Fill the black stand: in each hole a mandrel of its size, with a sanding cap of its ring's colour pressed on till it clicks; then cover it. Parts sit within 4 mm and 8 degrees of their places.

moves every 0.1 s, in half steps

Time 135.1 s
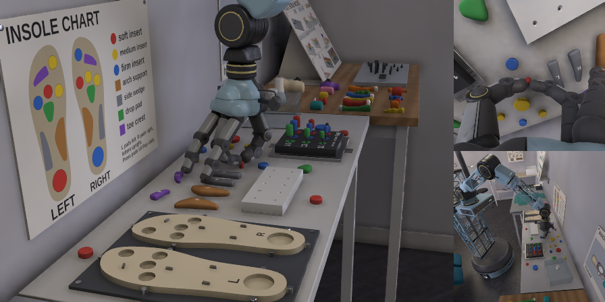C519 R504597525496600496425494434003t500484658i530617663m500511660r470616664e581452483

hold
R500498500
R502494501i500501499
R505478504501498498500i500502498
R511462508500492500500
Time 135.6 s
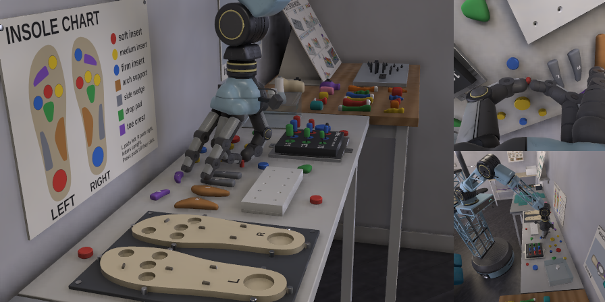C519 R505595525496600496426495433003t500484658i530617664m500511660r470616664e582450483

R532450521500480500500i500499501
R555450537500468500500
R567454548500462500500
R568462549498460499500i500500499
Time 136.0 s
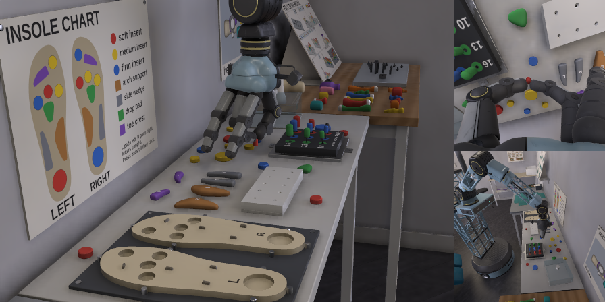C519 R514585531497600496440495420003t500484658i530616664m500511660r470616664e592444485

R571472549498460499500i500502498
R571476549500460500500i500500499
R569478547499460502500i500499501
R569482547500458500500
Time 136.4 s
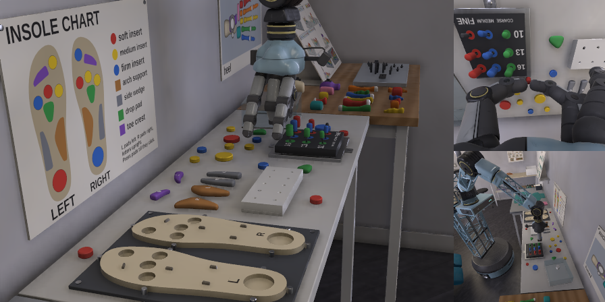C519 R528580541498600496465495406003t500484658i530616664m500511660r470616664e605442491

R568488549498460499500
R568490549500460500500
R569494547500460500500
R569498547500460500500
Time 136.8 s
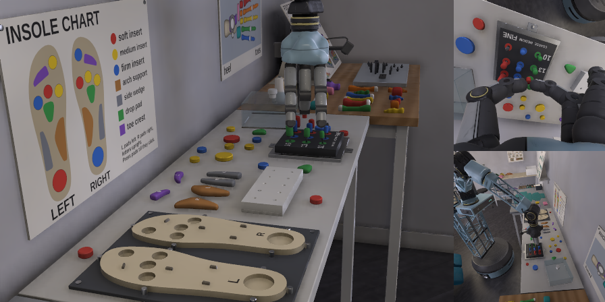C519 R542578551499600495493495400003t500484658i530615665m500511660r470616664e617442496

R565504544500462500500
R557512541500466500500
R542520528500476500500
R527526517500486500500
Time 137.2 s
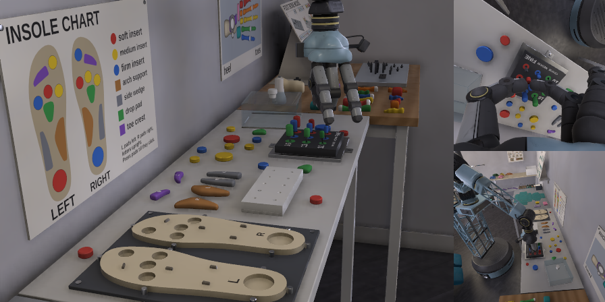C519 R554580558500600495517495402003t500484658i530615665m500511660r470616664e625446500

R511518508500492500500
hold
hold
hold
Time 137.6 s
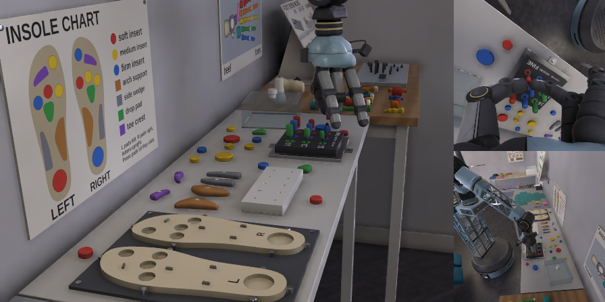C519 R555582560501600495521495402003t500484658i530615665m500511660r470616664e626447501

R497504498
R497508498
R497514498
R498514499
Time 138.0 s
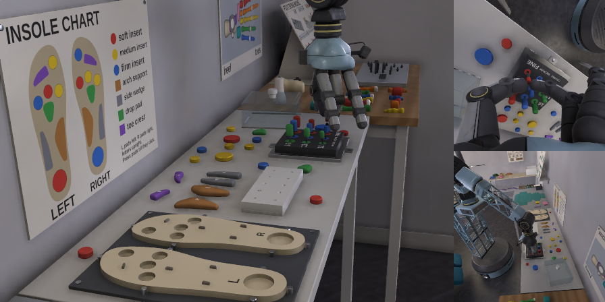C519 R555584559501600495521495402003t500484658i530615665m500511660r470616664e625448501

R502516501m500499500
R503516502t500499500m500501500
R504512501
Rt500498500m500502500
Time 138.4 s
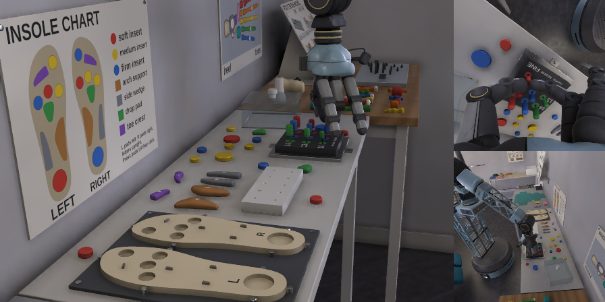C519 R555587560501600495520495402004t500484658i530615665m500511660r470616664e625450502

Rt500495500i500504497m500506500r500504497
Rt500496500i500507495m500506500r500506495
Ri500507494r500507495
Rt500499500i500505496r500505496
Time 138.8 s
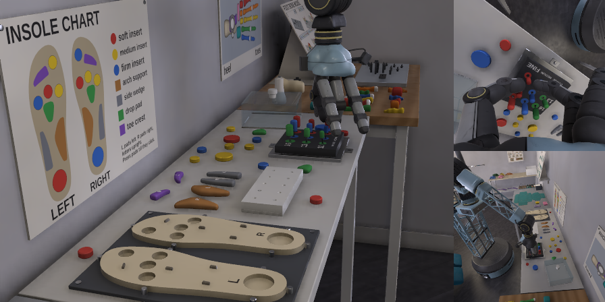C519 R555587559501600495520495402013t500480658i530621660m500517660r470622659e625450502

R498492499i500504496r500503498
R500480500
R500470500r500503497
R500470500i500505496r500502498
